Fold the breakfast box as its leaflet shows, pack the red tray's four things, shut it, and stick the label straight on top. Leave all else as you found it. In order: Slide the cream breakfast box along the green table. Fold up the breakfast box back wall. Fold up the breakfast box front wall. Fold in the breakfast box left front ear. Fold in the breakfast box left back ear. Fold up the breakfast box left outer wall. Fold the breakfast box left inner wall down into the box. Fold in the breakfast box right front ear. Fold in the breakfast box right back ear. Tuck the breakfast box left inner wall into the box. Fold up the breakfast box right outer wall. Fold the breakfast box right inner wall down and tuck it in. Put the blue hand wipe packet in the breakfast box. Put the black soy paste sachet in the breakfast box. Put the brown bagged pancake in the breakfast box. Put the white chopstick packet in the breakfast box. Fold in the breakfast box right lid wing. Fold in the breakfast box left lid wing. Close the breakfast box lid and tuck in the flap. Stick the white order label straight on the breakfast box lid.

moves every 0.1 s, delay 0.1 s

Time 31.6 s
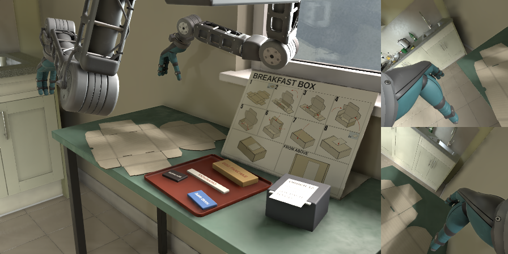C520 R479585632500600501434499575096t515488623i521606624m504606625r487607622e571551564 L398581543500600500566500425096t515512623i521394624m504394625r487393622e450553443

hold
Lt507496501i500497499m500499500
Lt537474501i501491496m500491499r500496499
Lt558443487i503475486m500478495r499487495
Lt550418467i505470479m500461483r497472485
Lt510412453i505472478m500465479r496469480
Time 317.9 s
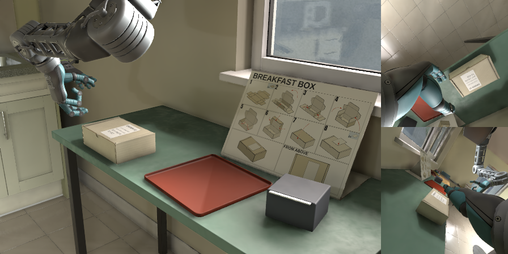C520 R397601610527593474560463429029t555604575i527643597m504653602r482645597e422507672 L425579524569539560526408530069t515495625i523411626m506411625r490460566e468524445

hold
hold
hold
hold
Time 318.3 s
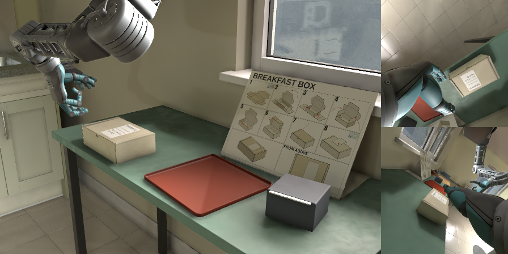C520 R397601610527593474560463429029t555604575i527643597m504653602r482645597e422507672 L425579524569539560526408530069t515495625i523411626m506411625r490460566e468524445

done
